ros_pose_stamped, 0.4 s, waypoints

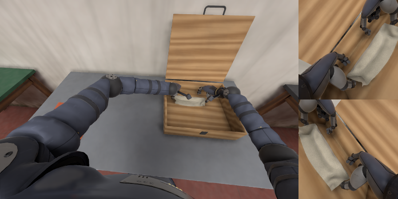R 699 -226 839, 15 3 -99, 82 56 14, 62, tips 15 6 124, 24 83 126, 6 83 125, -10 40 66, -22 40 59. L 667 -30 841, 16 2 -99, -95 27 -15, 58, tips 15 -10 124, 24 -83 125, 6 -83 125, -10 -40 66, -21 -39 60. Base. Head 15 52. Camera 123 19 1438, 59 16 -79, 26 -97 0
right_pose: {position: {x: 0.6987, y: -0.2264, z: 0.8386}, orientation: {x: 0.467, y: 0.881, z: 0.048, w: 0.060}}
right_gripper: {position: 0.0615}
right_thumb: {thumb_x: 0.0151, thumb_y: 0.0064, thumb_z: 0.1236}
right_index: {index_x: 0.0239, index_y: 0.0828, index_z: 0.1256}
right_middle: {middle_x: 0.0065, middle_y: 0.0830, middle_z: 0.1253}
right_ring: {ring_x: -0.0099, ring_y: 0.0402, ring_z: 0.0662}
right_little: {little_x: -0.0219, little_y: 0.0399, little_z: 0.0586}
left_pose: {position: {x: 0.6673, y: -0.0300, z: 0.8406}, orientation: {x: -0.603, y: 0.794, z: -0.039, w: 0.071}}
left_gripper: {position: 0.0583}
left_thumb: {thumb_x: 0.0150, thumb_y: -0.0100, thumb_z: 0.1240}
left_index: {index_x: 0.0239, index_y: -0.0834, index_z: 0.1254}
left_middle: {middle_x: 0.0063, middle_y: -0.0833, middle_z: 0.1252}
left_ring: {ring_x: -0.0098, ring_y: -0.0403, ring_z: 0.0661}
left_little: {little_x: -0.0214, little_y: -0.0394, little_z: 0.0596}
base: {forward: 0.0000, left: 0.0000, turn_left: 0.000}
head: {pan: 0.260, tilt: 0.907}

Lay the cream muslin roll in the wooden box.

right_pose: {position: {x: 0.6832, y: -0.2274, z: 0.8937}, orientation: {x: 0.467, y: 0.881, z: 0.048, w: 0.061}}
right_gripper: {position: 0.0578}
right_thumb: {thumb_x: 0.0154, thumb_y: 0.0100, thumb_z: 0.1244}
right_index: {index_x: 0.0239, index_y: 0.0830, index_z: 0.1256}
right_middle: {middle_x: 0.0062, middle_y: 0.0831, middle_z: 0.1250}
right_ring: {ring_x: -0.0100, ring_y: 0.0404, ring_z: 0.0657}
right_little: {little_x: -0.0209, little_y: 0.0389, little_z: 0.0596}
left_pose: {position: {x: 0.6561, y: -0.0310, z: 0.8944}, orientation: {x: -0.603, y: 0.794, z: -0.036, w: 0.070}}
left_gripper: {position: 0.0582}
left_thumb: {thumb_x: 0.0151, thumb_y: -0.0101, thumb_z: 0.1240}
left_index: {index_x: 0.0239, index_y: -0.0836, index_z: 0.1255}
left_middle: {middle_x: 0.0061, middle_y: -0.0835, middle_z: 0.1253}
left_ring: {ring_x: -0.0098, ring_y: -0.0404, ring_z: 0.0662}
left_little: {little_x: -0.0212, little_y: -0.0395, little_z: 0.0596}
base: {forward: 0.0001, left: 0.0000, turn_left: 0.000}
head: {pan: 0.259, tilt: 0.905}
